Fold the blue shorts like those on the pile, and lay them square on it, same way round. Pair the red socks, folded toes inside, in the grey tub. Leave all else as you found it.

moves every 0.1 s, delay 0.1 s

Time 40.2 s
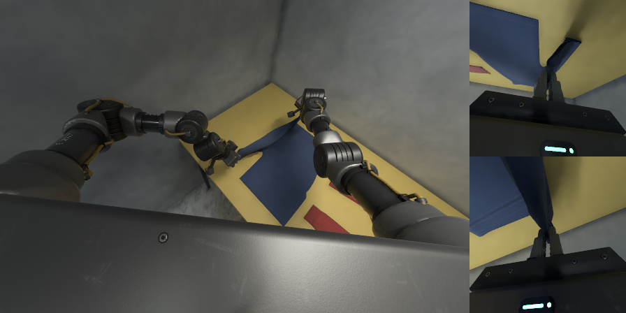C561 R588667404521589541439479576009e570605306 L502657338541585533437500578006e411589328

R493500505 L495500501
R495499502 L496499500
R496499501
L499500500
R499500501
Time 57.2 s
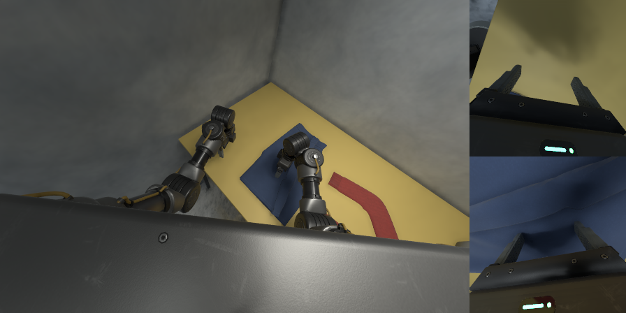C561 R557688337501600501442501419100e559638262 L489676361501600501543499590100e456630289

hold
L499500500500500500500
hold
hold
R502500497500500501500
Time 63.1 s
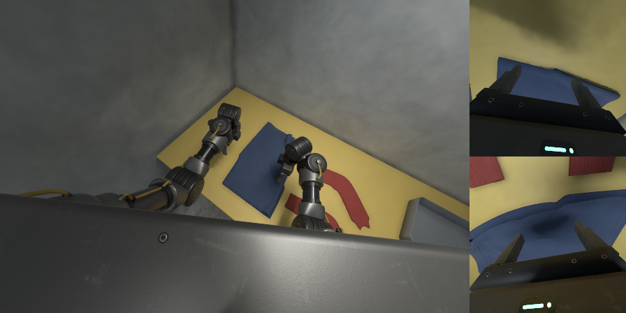C561 R555689334497600503461501408100e556638259 L494676363500600500549500587100e459626293

R480500509500495500500 B500500476
R480500509500495500500 L499500499 B500500477
R479500508500495501500 L498500499 B500500477
R480499508501495501500 L497500500500499500500 B500500479
R481499507501496500500 L497500500 B500500481
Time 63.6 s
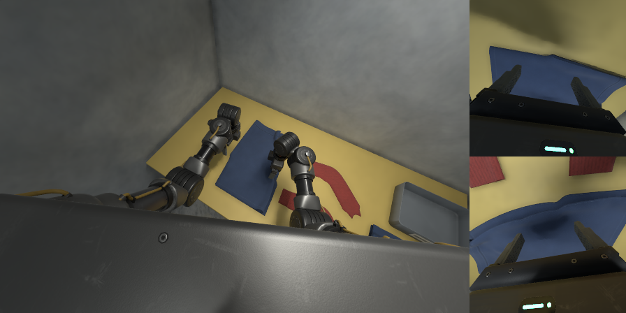C561 R545689339496600502469501405100e555636265 L494676362500600500549500587100e459627293

R482499506500496500500 L496500500 B500500482
R483500506500496500500 L496500500 B500500483
R484500505500496500500 L496500500500499500500 B500500485
R486500504500497500500 L496500500 B500500488
R487499504500497500500 L495499499500499500500 B500500490
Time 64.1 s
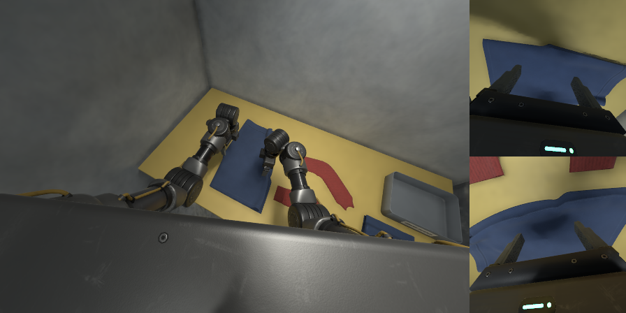C561 R536689342496600502476501403100e554635269 L492676362500600500548500588100e458627293

R488500503500497500500 L495499500500499500500 B500500492
R490500502 L495500500 B500500494
R493500502500498501500 L495500500500499500500 B500500496
R494500502 L495500499500499500500
R495500501500499500500 L495500499500499500500
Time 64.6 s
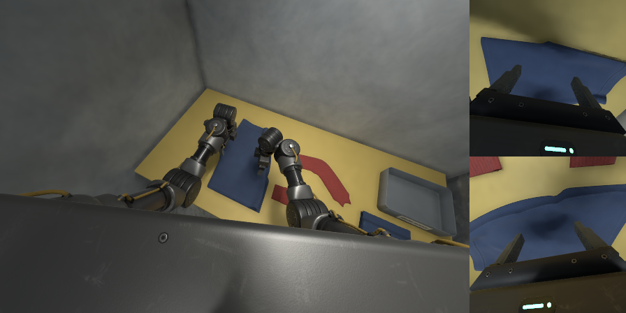C561 R531689344496600502480501402100e553633271 L490676362500600500547500589100e457628292

R495499501 L495500499500499500500
hold
L498500500
R500500500500499500500
hold
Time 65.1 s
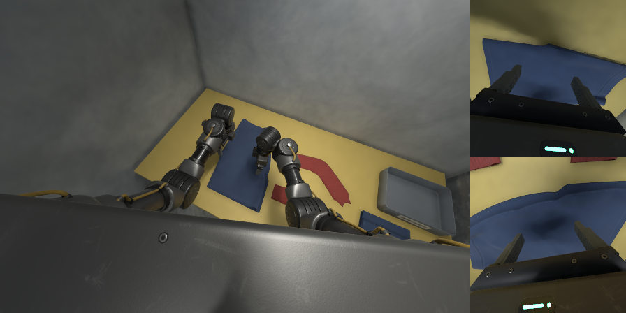C561 R529689344496600502481501402100e552633272 L488676362500600500545500589100e456628292

hold
R501500499500503500500 L500504501
R502501498500506499496 L501509501500500500497
R503502497499509499500 L501514502
R504503497499510499493 L501518503500501500495
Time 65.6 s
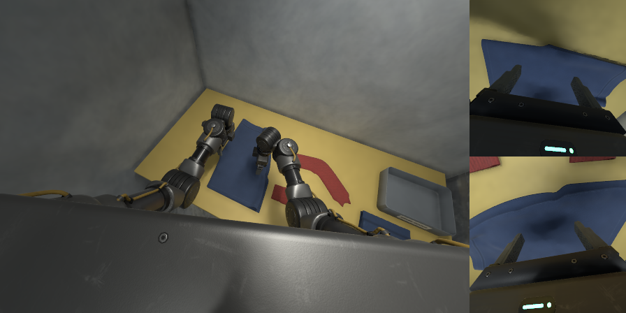C561 R530689344497600502478501402100e552633272 L488677363500600500545500589098e456628292

R504505497499511499500 L501520504
R503508497499510498497 L502521503
R503510498499509499500 L502520502
R503511498500508499500 L502521502501500500495
R503511498500507499500 L501521502
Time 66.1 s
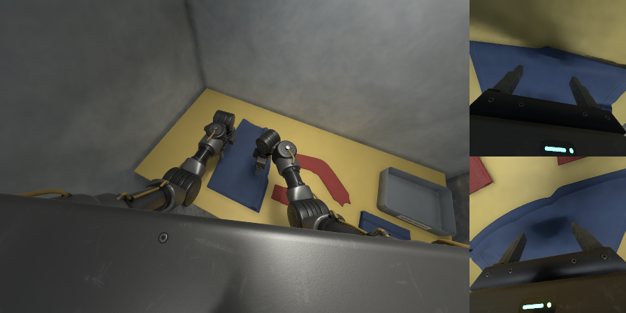C561 R531692343499600501462500408090e554634271 L489687364500600499546501589093e457627293

R501512498500505499495 L501521502
R501513499499503500500 L500520501
R501514499499502500500 L500520501
R501515500 L500521500
R500516500501501500500 L500520500500501500497
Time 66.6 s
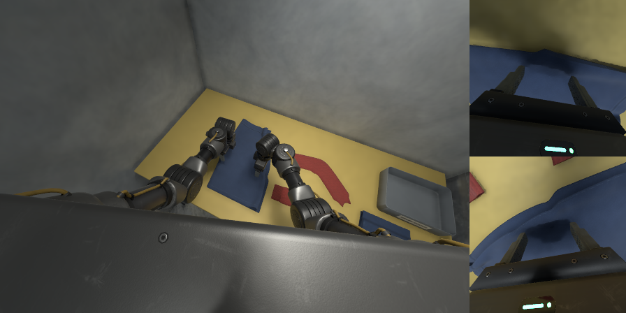C561 R532699342500600500454500411085e557634271 L489698365500600500546500589088e458625296

R500515500 L500516500
R500513499500500500500 L500511500
L500506500
hold
R500503499
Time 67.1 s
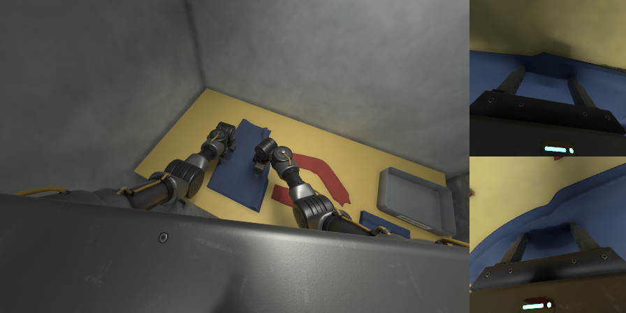C561 R532705342500600500453500411085e558633273 L489705365500600500547500588085e459623298

R501503500
hold
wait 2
R501502500500500500490 L500502500500500500491
R501502500500500500490
R501502499500500500490
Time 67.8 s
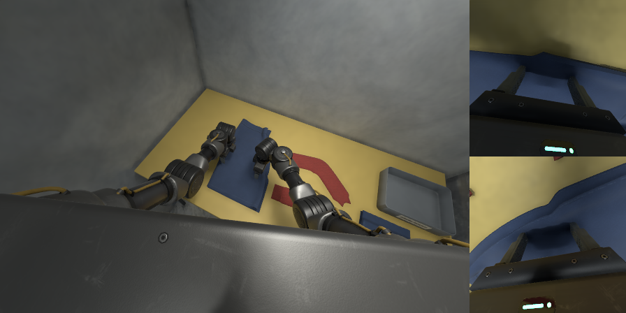C561 R532705343500600500453500411085e558633273 L489705365500600500547500588085e460623299

hold
hold
hold
R500502500499500500493 L499502499500499500492
hold
hold
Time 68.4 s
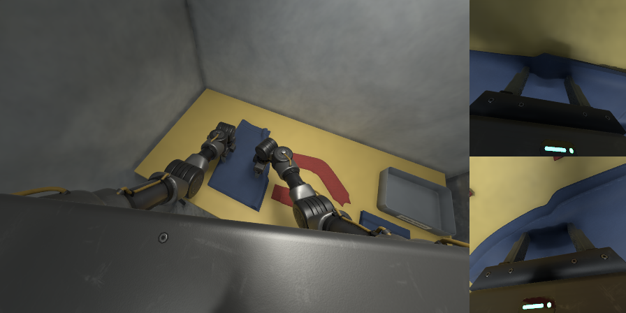C561 R532705343500600500453500412072e558633273 L489705365500600501547499588069e459623298

R501502499
R501502499500500500491 L500502500499500500492
hold
L500502500
hold
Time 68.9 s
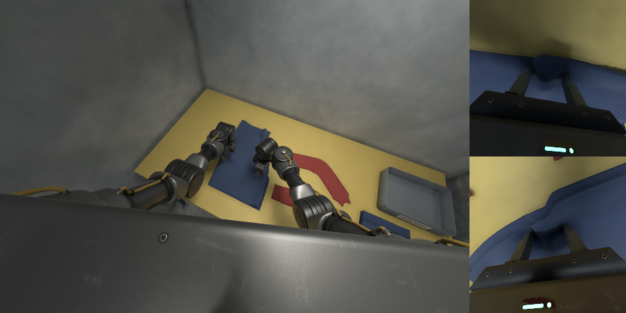C561 R532705343500600500453500412060e558633273 L489705365500600500546500589061e460623299

R500502499500500499492 L500502499500500500492
hold
hold
hold
R501503500499500500492 L499502499500500500491
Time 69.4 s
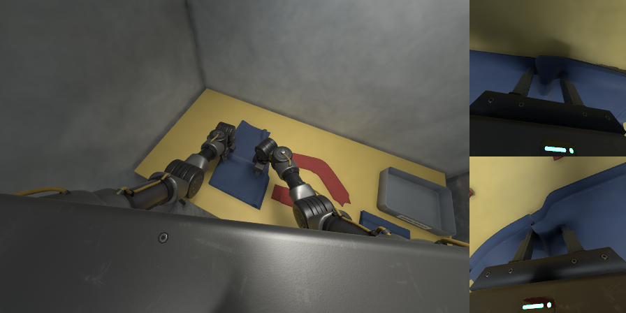C561 R532705342500600501453501412053e558633273 L489705365500600500546500589053e460623299

hold
hold
R501502499500500500500
R501502499500500500491 L500502500499500500492
hold
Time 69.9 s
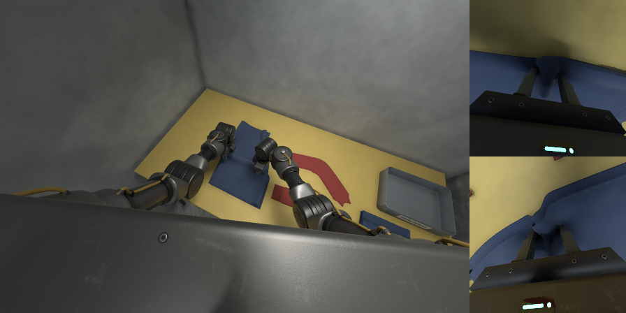C561 R532705342500600500453500411045e558633273 L489705365500600501546499589044e459623298

hold
hold
R501503500500500500492 L499502500500500500492
hold
hold
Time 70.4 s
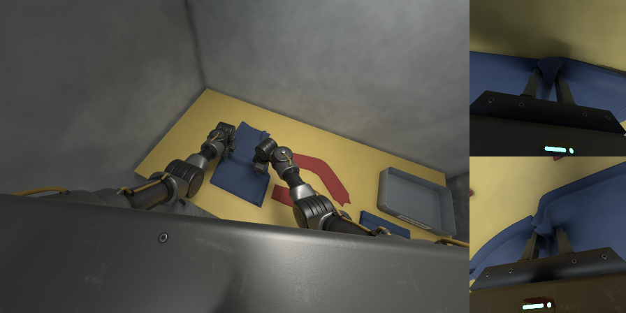C561 R532705343500600501453501411029e559633273 L489705365500600500546500589030e460623299

hold
R501502500499500500492 L499502500500500501490
hold
L500502500
hold
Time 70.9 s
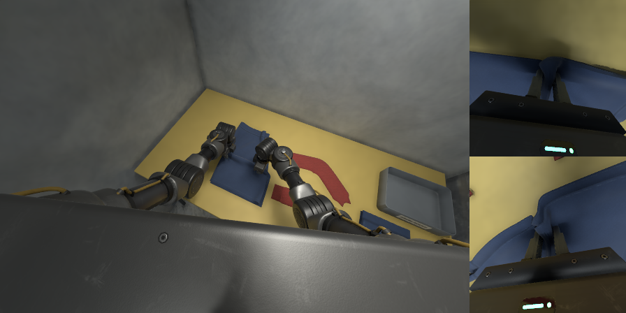C561 R532705343500600500453500411022e558633273 L489705365500600500546500589021e459623299

R500503499500500500490 L500502500500500500492
hold
hold
hold
R501503499499500499493 L499502500500500500493
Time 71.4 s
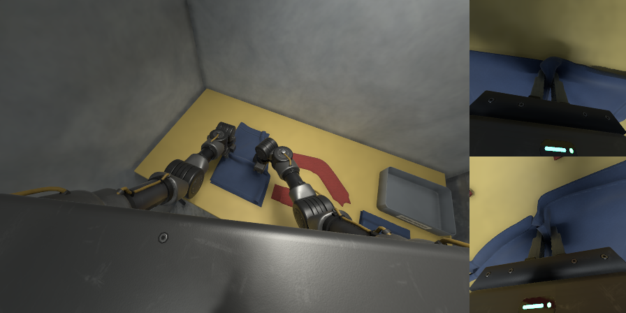C561 R532705343500600501453500412013e558633273 L489705365500600500546500589014e459623299

R501503499499500499493 L499502500500500500493
hold
hold
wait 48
R500498499500500500500 L499498501
R500493499501500499500 L499493501501500499500
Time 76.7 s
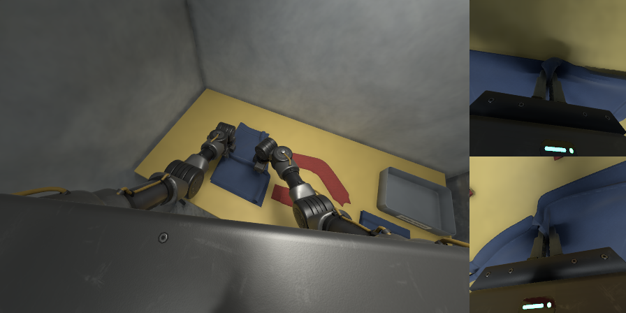C561 R532705343500600500453500411008e558633273 L489705365500600500547500589008e459623298

R500485500503500499500 L500485501503500498500
R500479499504500498500 L499478499504500498500
R500474499506500497500 L500474499506500497500
R500472500507500496500 L500472499507500497500
R501472501508500495500 L500473501509500496500
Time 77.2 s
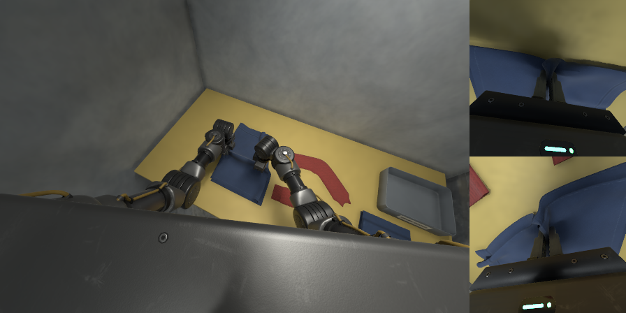C561 R532696342504600507454508412008e559635269 L489696365504600507546492588008e456628292

R501473502509500495500 L500474502509500495500
R501475503510499495500 L500475502510499495500
R501475503511499495500 L501475502511499495500
R502475504511500494500 L501475502511500494500
R501476504511500494500 L501476503511500494500
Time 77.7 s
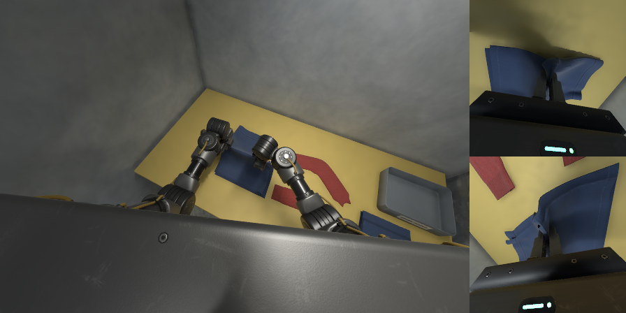C561 R533682343512596524456527415008e565637265 L489682366512596524544473586008e452634282

R501476505511499494500 L501476504511499494500e499507483
R502475505511499494500 L500476504512499494500e499506483
R502474505511499495500 L501474504511499495500e500505485
R502473506511499495500 L501473504511499495500e499504487
R502474506511498495500 L501474504511498495500
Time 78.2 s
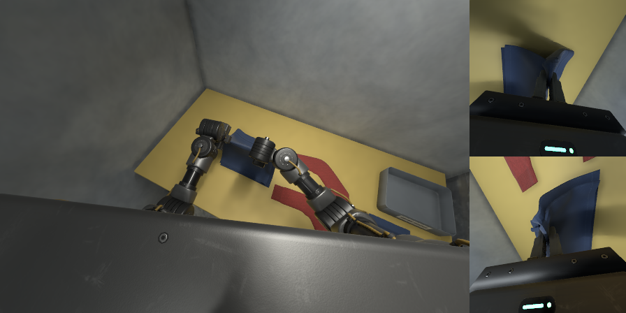C561 R533669346521588543460548421008e576633270 L490670368521588542540453579008e451637274

R502474507510498495500 L500474504511498495500
R502474508510498495500 L500473505511498495500
R502473510510498495500 L500473505511498495500
R503472510511497495500 L500472506511497495500
R503471511511497495500 L501472506511497495500
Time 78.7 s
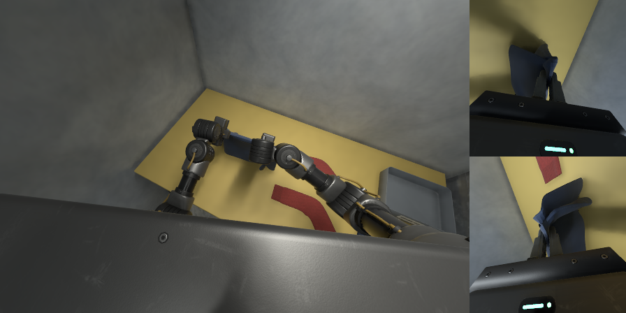C561 R534656350526577559468564430008e585627279 L490656370527577559532436570008e450639269

R503471511510497495500 L500471506510496496500
R502471512509496496500 L500471506510496496500e491501503
R502470513509496496500 L500470508510496496500e491500506
R502470514509496496500 L501470508509496496500
R503471514508496497500 L500471508509496497500
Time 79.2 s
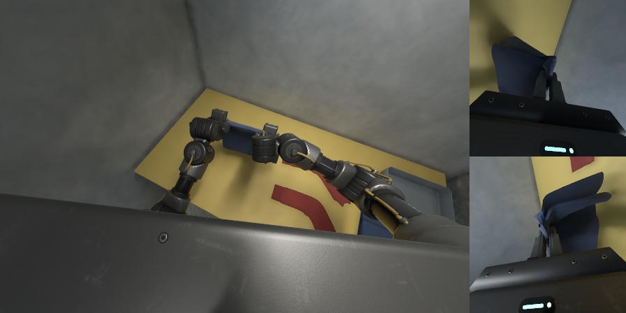C561 R536643355528565571477576440008e591618289 L490643373528565571523424560008e446640270

R503476513507496498500 L499475507508496498500
R502480510506497498500 L499481505506497498500
R501486507504498498500 L500486504504498499500
R500492503502499499500 L500493501
hold
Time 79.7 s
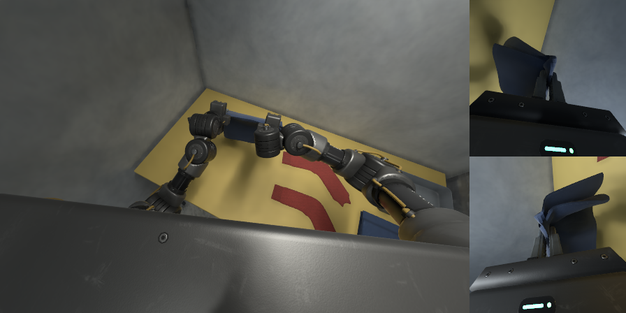C561 R537631361526555580484584448008e594610295 L490631376526555580517416552008e440638276

hold
hold
hold
hold
hold
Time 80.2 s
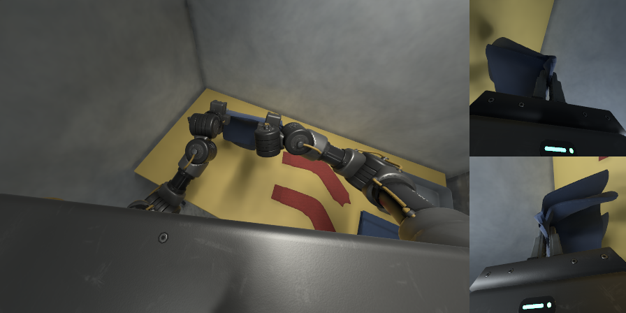C561 R536631361526555580484584448008e594610295 L490631376525555580517416552008e439638277

hold
hold
hold
hold
hold
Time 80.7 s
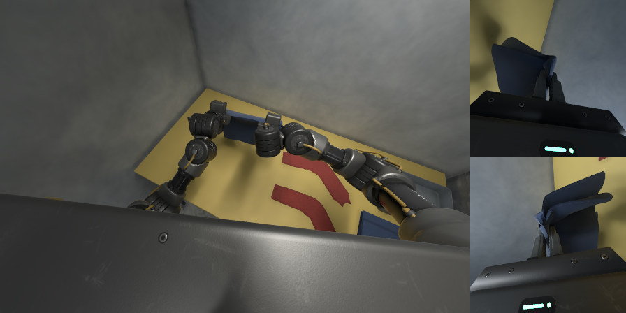C561 R536631361526555580484584448008e594610295 L490631376525555580517416552008e439638277

hold
hold
hold
hold
hold
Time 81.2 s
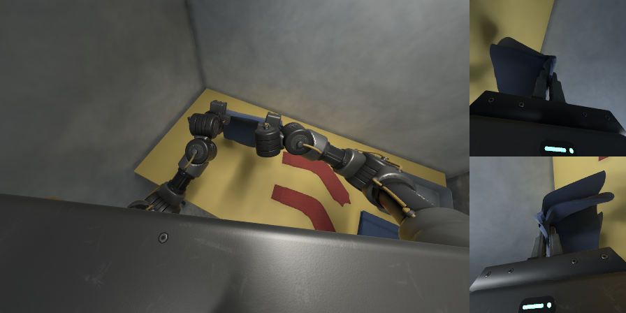C561 R536631361526555580484584448008e594610295 L490631376525555580517416552008e439638277

hold
hold
hold
hold
hold
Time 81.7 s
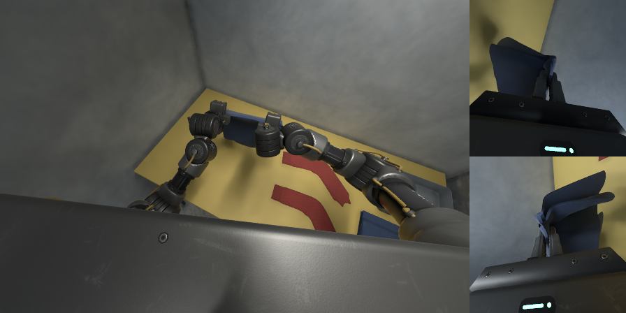C561 R536631361526555580484584448008e594610295 L490631376525555580517416552008e439638277

hold
hold
hold
hold
hold
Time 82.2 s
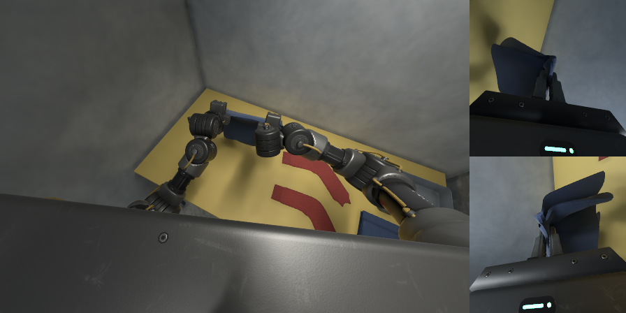C561 R536631361526555580484584448008e594610295 L490631376525555580517416552008e439638277

hold
hold
hold
hold
hold
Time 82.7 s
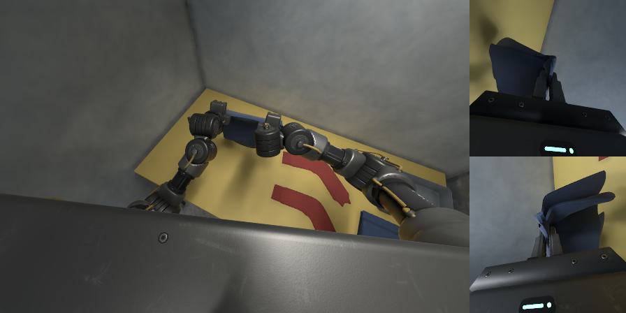C561 R536631361526555580484584448008e594610295 L490631376525555580517416552008e439638277

hold
hold
hold
hold
hold
